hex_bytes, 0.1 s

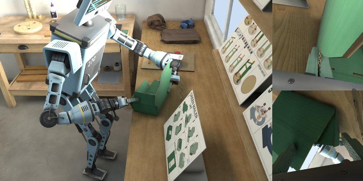R -68 1051 1348, 75 33 57, -62 66 43, 96. L 170 1090 1510, -33 41 -85, -94 -3 35, 2. Base. Camera 1938, -2 58 81, 100 4 0

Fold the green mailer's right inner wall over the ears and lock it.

80979488A77382579B485800800800800800800FEE800800800
